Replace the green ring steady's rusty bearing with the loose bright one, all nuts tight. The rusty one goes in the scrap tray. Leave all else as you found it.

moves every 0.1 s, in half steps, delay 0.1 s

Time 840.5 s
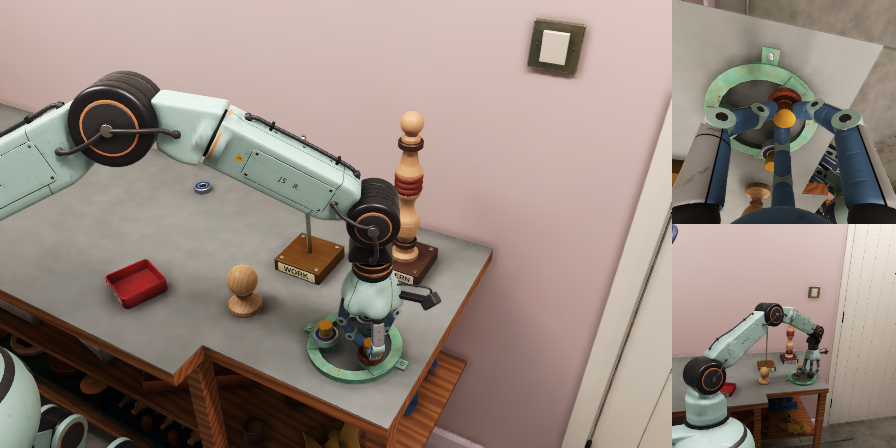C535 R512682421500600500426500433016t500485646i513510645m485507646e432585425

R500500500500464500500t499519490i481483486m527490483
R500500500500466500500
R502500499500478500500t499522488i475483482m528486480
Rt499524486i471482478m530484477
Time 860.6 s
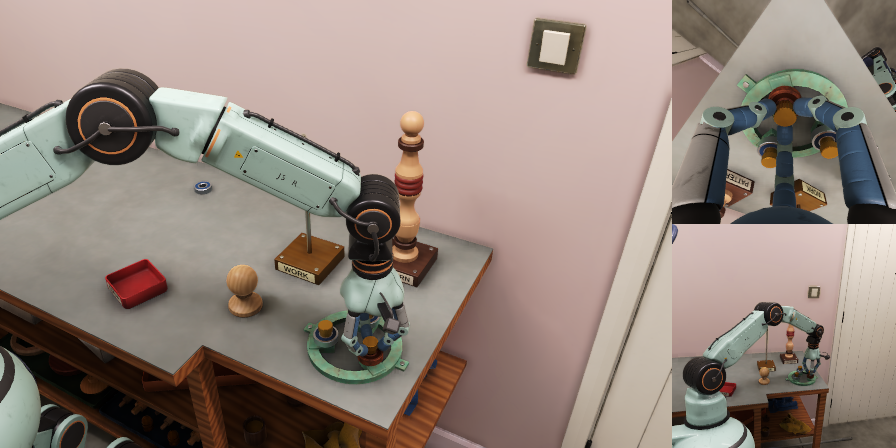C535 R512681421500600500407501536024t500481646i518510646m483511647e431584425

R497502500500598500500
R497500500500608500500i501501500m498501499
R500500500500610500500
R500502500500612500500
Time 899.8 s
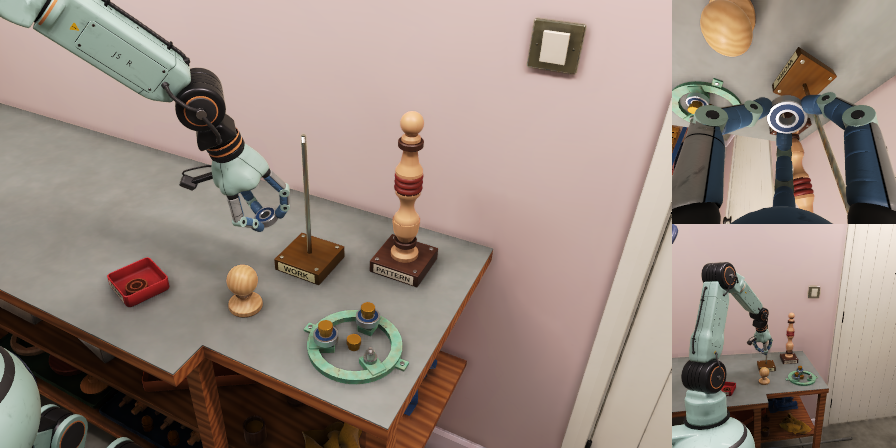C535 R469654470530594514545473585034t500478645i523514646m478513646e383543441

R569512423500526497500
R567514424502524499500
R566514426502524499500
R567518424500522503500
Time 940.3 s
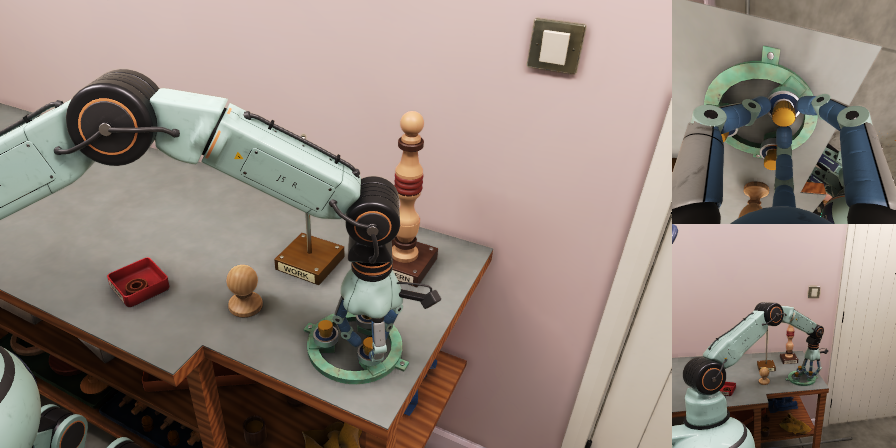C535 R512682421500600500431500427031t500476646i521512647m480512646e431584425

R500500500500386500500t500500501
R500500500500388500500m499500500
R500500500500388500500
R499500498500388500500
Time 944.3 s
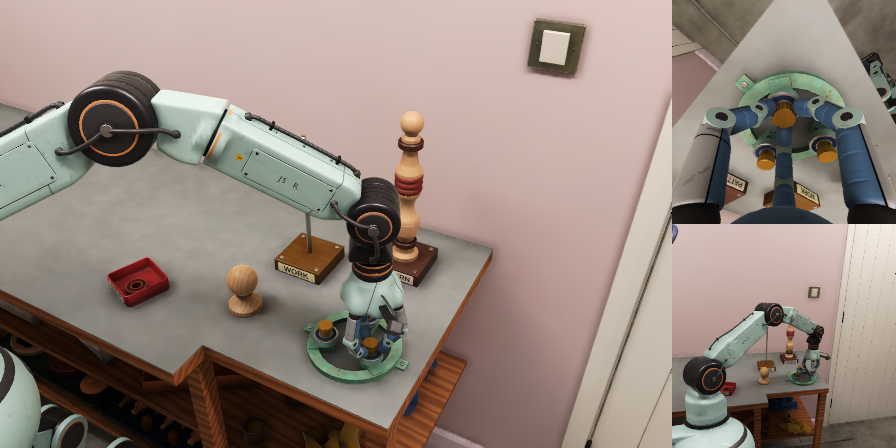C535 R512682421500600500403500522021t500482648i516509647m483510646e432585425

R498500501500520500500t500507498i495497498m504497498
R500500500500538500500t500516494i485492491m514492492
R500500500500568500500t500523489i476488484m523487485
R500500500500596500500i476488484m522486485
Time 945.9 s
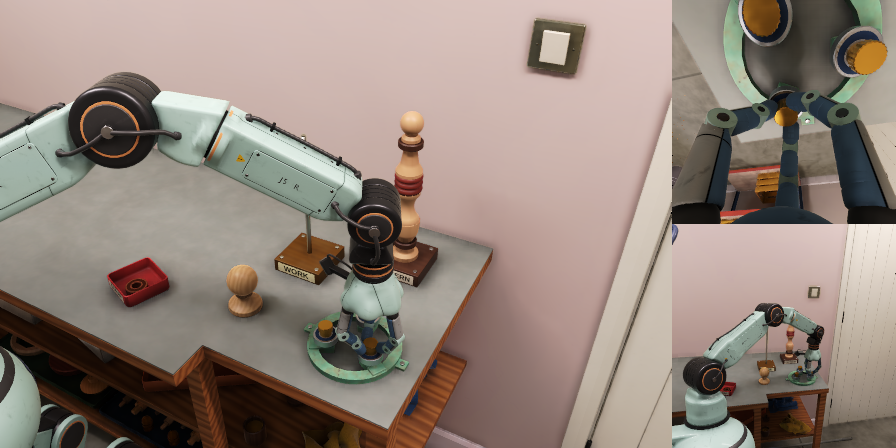C535 R511682420499600499598501522017t500485646i519499646m493514644e432585425

R500500503500482500500t501521489i465502482m508473487
Rt501520488i464506482m505470487
Rt501520489i463505482m506469487
Rt501520488m508469485
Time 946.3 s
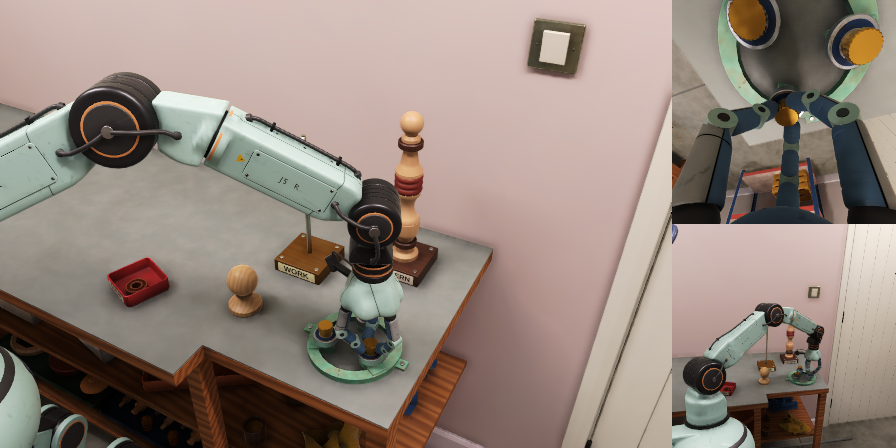C535 R511682420499600499598501520017t500485646i519501646m493514644e432585425

R501500502t502520489i463504481
Rt501516492i471502486m508476489
R501500504502502499500t500506498i491499497m504494498
R501498507t500499500i501501500m499501500
R501498507502502499500t500497499i502502500m497501500
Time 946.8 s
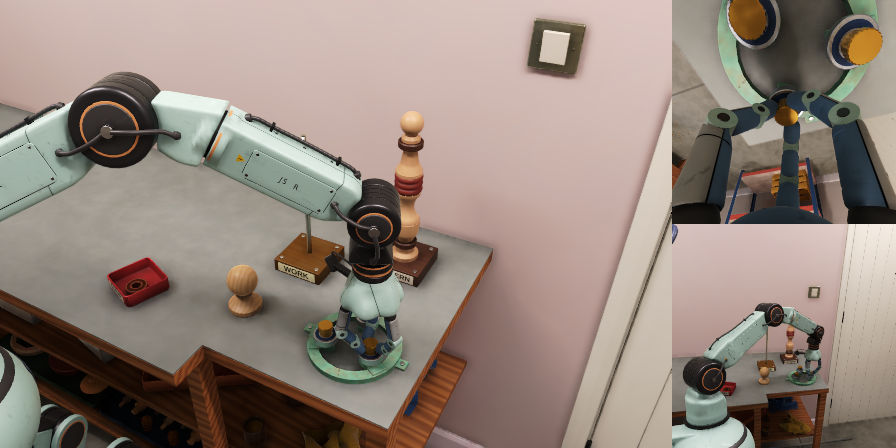C535 R511682420500600499598501520019t500484647i520500646m493515645e432585425

Rt500496499i503503500m495502500
R501500504t500489500i506510501m487503501
Rt500488500i504510501m486500502
Rt500493500i501509500m490498501
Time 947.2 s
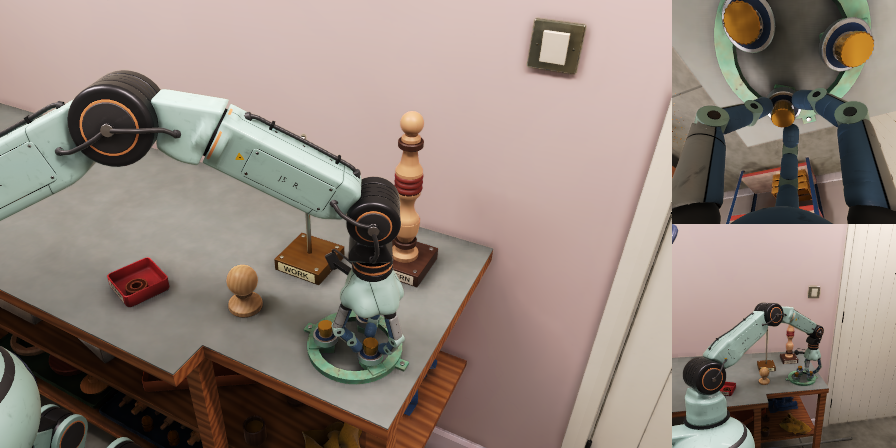C535 R512682421500600500598500519033t500475646i524507646m484517645e432585425

Rt500499500m495497501
hold
Ri500501500
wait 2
Rt500505500i496499500m504497500
hold
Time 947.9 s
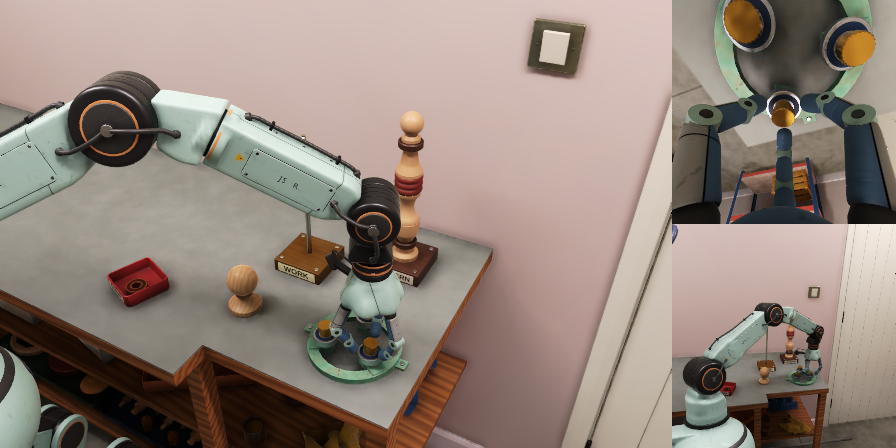C535 R512682421500600500598500519039t500472646i524513646m476514647e432585425

Rt500505500i496498500m504497500
Rt500505500i496498500m504497500
Rt500505500i496498500m504497500
Rt500505500i496498500m505497500
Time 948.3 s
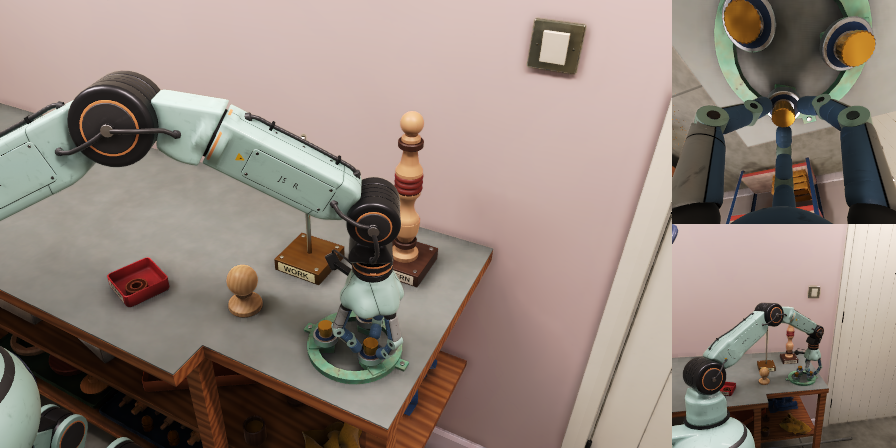C535 R512682421500600500598500519028t500478646i520512646m481511647e432585425

Rt500505500i496498500m505498500
Rt500499500i496498500m505498500
Ri496498500m500500499
Rt500507497i494496497m508495496
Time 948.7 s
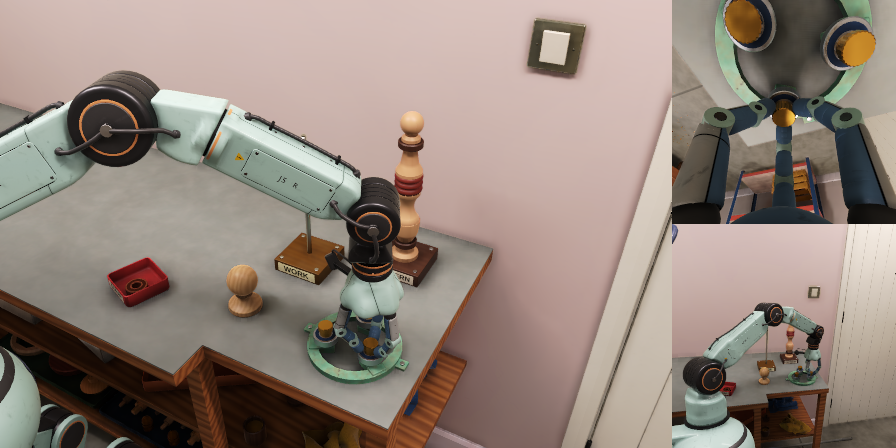C535 R512682421500600500598500519021t500480647i516509647m484509648e432585425

Rt500519492i481489488m522488487
Rt500523489i476486483m527485482
R500500500500506500500t500521489
R500500500500520500500
R500500500500528500500
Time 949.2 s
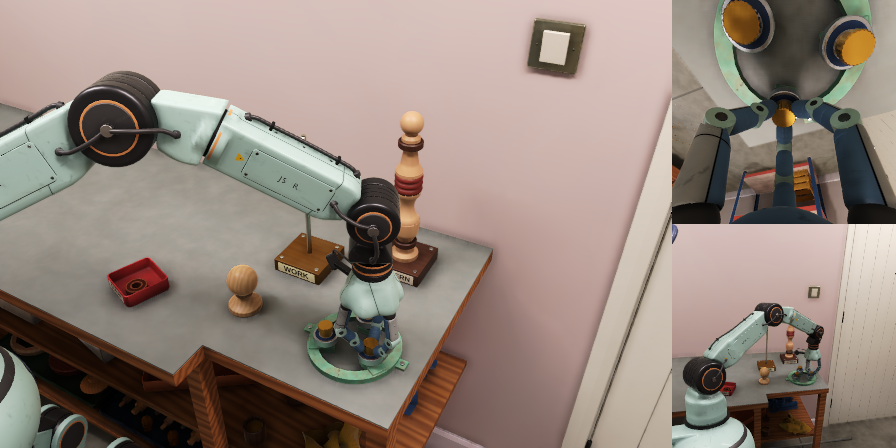C535 R512682421500600500599500512017t500483646i514508646m486509646e432585425

R500500500502530499500m524484483
R501500502502528499500t500523487i473486481m526482480
R500500503500526500500t500525485i469486477m528479477
R500500503500522500500t500528483i465485474m529477474
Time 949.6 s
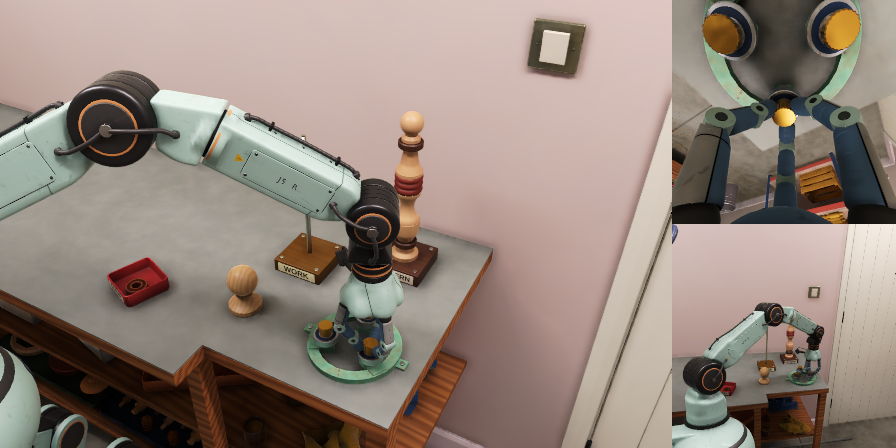C535 R512682421500600500600500494017t500483646i516506646m489511646e432584425

R500500503500520500500i465486474m528476474
R501500502500520500500i465487474m528475474
R503500503500520500500i464488474
R501500504500518500500i464490475m527474474
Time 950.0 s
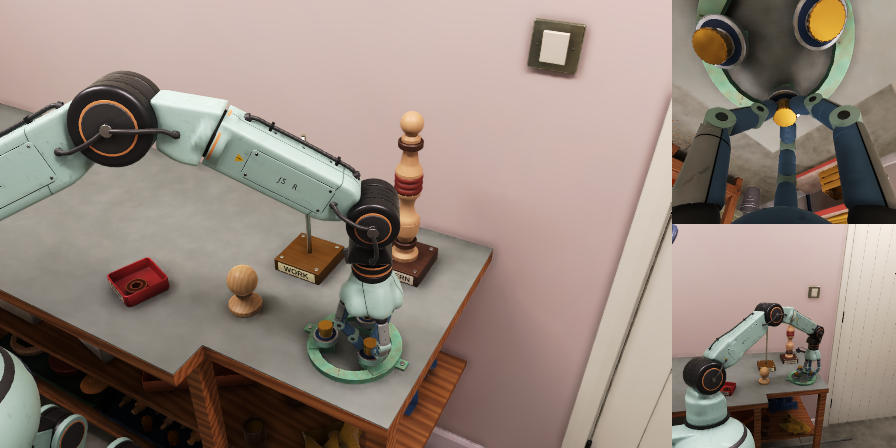C535 R511682421500600500597500477016t500484646i517504646m490512646e432585425

R501500504500516500500
R501500504500514500500t501527483i462492474m525472474
R501500504502510499500
R501500504502506499500t501527483i461493474m524471474
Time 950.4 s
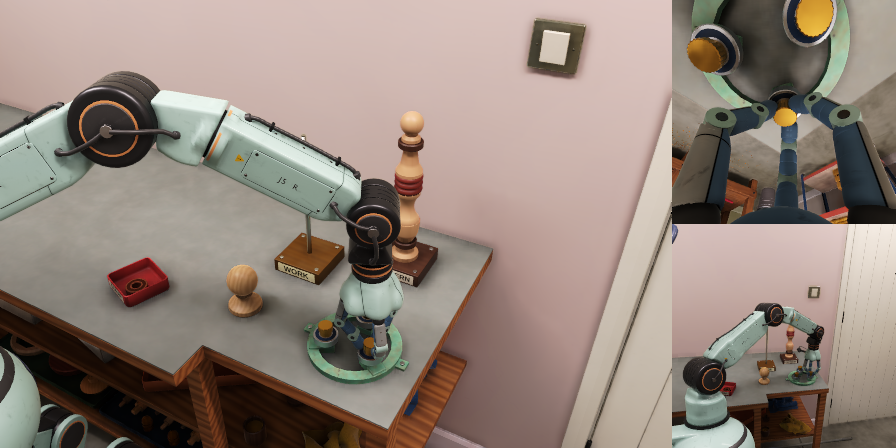C535 R511682421500600500595500469016t500484646i518504646m491512646e432585425

R503498503500506500500
R503498503499506498500t501526483i460495474m523469474
R500500500500498500500t501527483
Rt501527483i460496474m522468474
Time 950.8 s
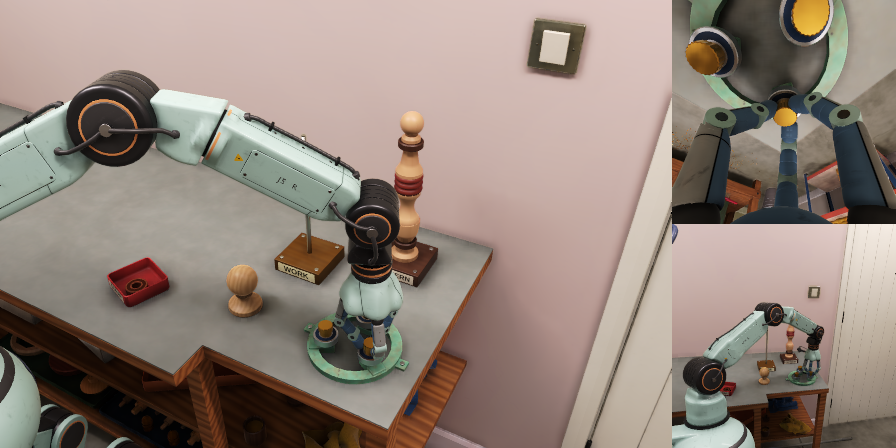C535 R511682421500600500594500467016t500484646i518504646m491512646e432584425

R501500502t502526484
Rt502526483i459497473
Rt502526483m522467473
Rt501518490i469493482m520478482
Rt500504498i492499497m504494497
Rt500498500i501501500m499501500
Rt500497500i502502500m496501500
Rt500494500i504504500m492503500
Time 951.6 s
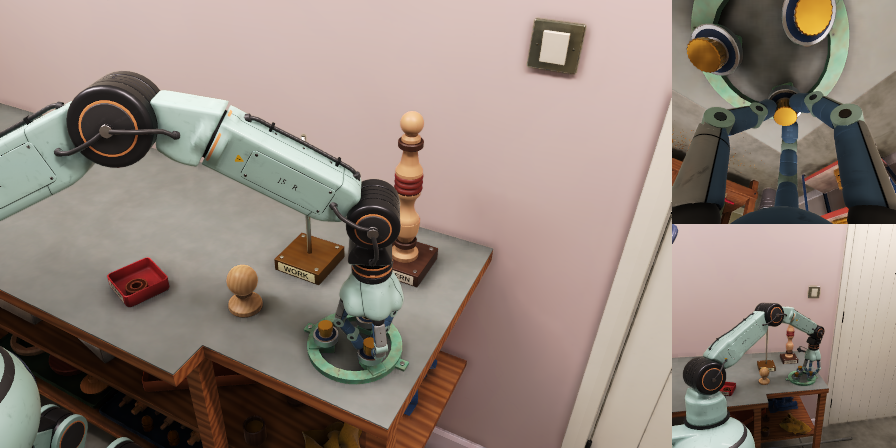C535 R511682420500600501595500469020t500483646i520504646m491513646e432584424

Rt500487500i509510500m484504500
Rt500489500i506509500m486502500
Rt500494500m491500500
Ri500503501m497499501
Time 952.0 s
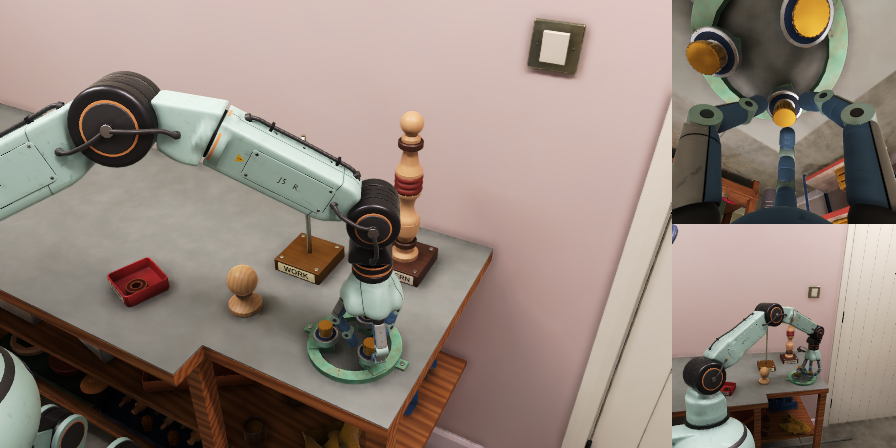C535 R511682421500600500595500468041t500471646i526512646m477516646e432585424

hold
R500496500
R500482500
R497464500500500497500
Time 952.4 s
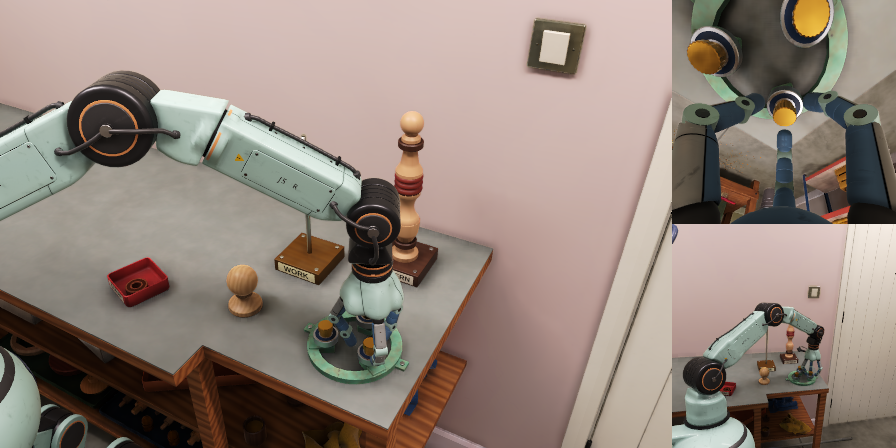C535 R511681421500600500595500468044t500470646i526515647m474516647e431584424

R494446500501500492500
R489434499500500484500
R477434498499500474500
R470438499501500467500
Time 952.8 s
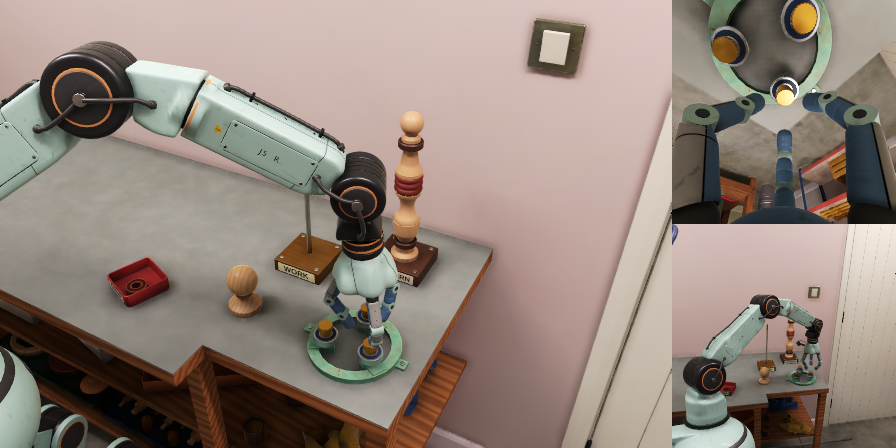C535 R510669421509600500594492468044t500470646i526515647m474516647e426575425

R466448500502500469500
R465456499501502473500
R466464497500502479500
R472468498499500483500
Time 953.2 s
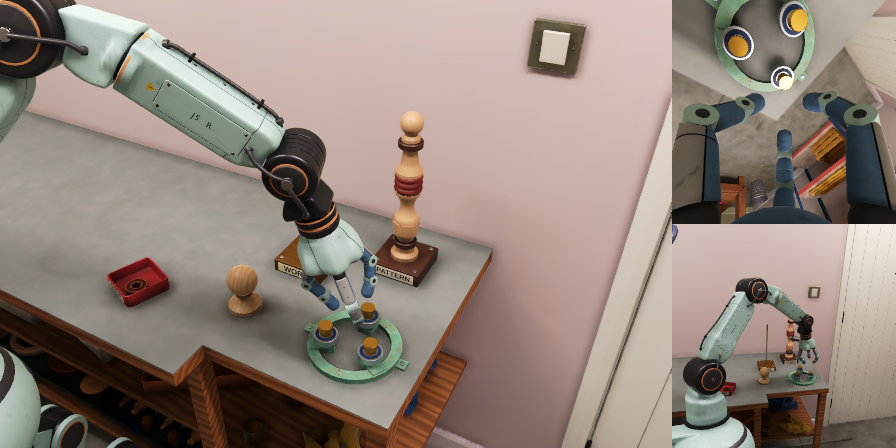C535 R503658421533595501589470467044t500470646i526515647m474516647e407554427

R479476500498500488500
R484482500500500494500
hold
R499498498500500500500
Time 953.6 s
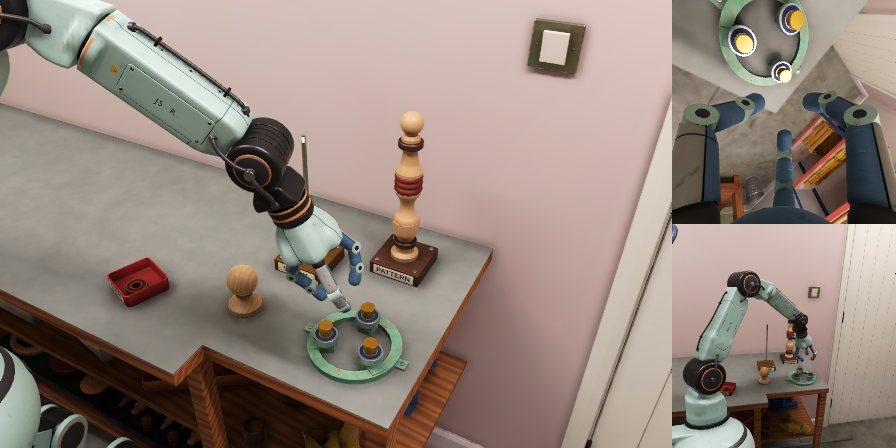C535 R499654420538592501588464468044t500470646i526515647m474516647e401550428

hold
hold
hold
hold
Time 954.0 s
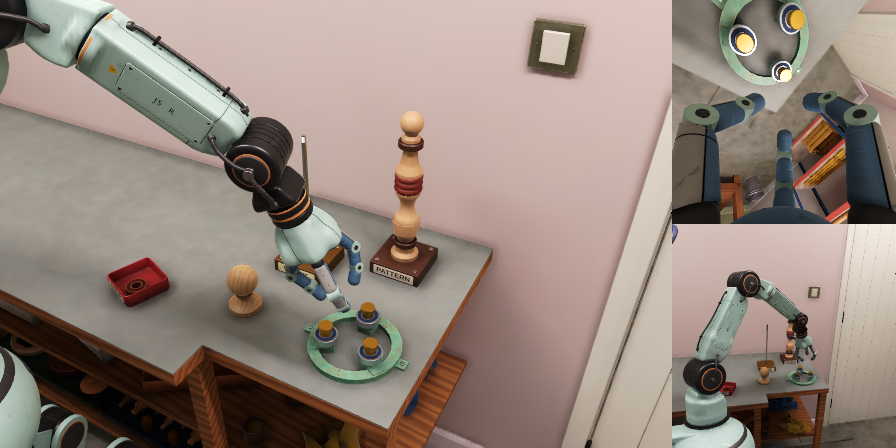C535 R499653420538592501588464468044t500470646i526515647m474516647e401550428

hold
hold
hold
hold
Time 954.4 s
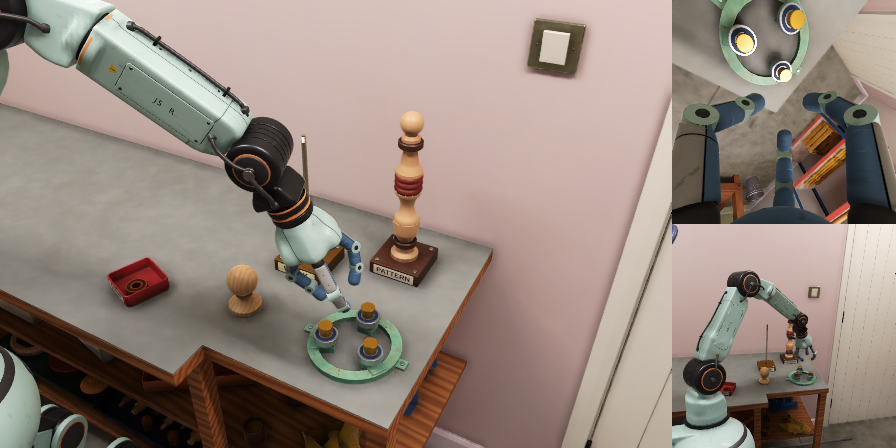C535 R499654420538592501588464468044t500470646i526515647m474516647e401550428

done
